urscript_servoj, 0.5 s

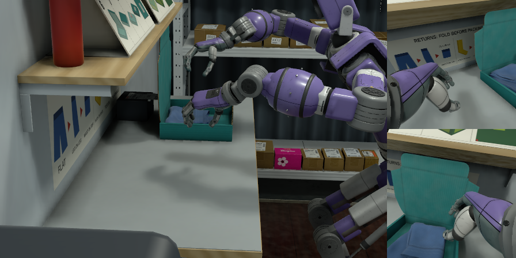R joints 139 55 -94 120 -129 55 -88, 595 -100 174, 29 43 -85, 96 -11 27, 43, tips 15 18 125, 21 75 125, 4 76 125, -12 77 122. L joints 83 85 -38 106 98 -45 20, 553 335 135, 18 -43 -88, -97 4 -22, 42, tips 15 -18 125, 21 -75 126, 4 -75 126, -13 -76 122. Torso joints 277. Base. Camera 468 1906 655, 6 -94 -33, -100 -7 1
servoj([2.4270, 0.9655, -1.6435, 2.0919, -2.2436, 0.9520, -1.5323]) # right
rq_move(141) # right
set_thumb([0.015, 0.018, 0.125]) # right
set_index([0.021, 0.075, 0.125]) # right
set_middle([0.004, 0.076, 0.125]) # right
set_ring([-0.012, 0.077, 0.122]) # right
servoj([1.4450, 1.4868, -0.6711, 1.8478, 1.7117, -0.7823, 0.3475]) # left
rq_move(144) # left
set_thumb([0.015, -0.018, 0.125]) # left
set_index([0.021, -0.075, 0.126]) # left
set_middle([0.004, -0.075, 0.126]) # left
set_ring([-0.013, -0.076, 0.122]) # left
set_torso([0.277])
set_base([0.000, 0.000, 0.0000])

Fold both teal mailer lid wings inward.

servoj([2.4109, 1.0980, -1.6272, 2.0351, -2.0474, 0.7824, -1.6377]) # right
set_index([0.021, 0.076, 0.125]) # right
set_middle([0.004, 0.075, 0.125]) # right
set_ring([-0.012, 0.076, 0.122]) # right
servoj([1.5577, 1.3533, -0.6884, 1.8511, 1.4547, -0.9288, 0.8359]) # left
rq_move(145) # left
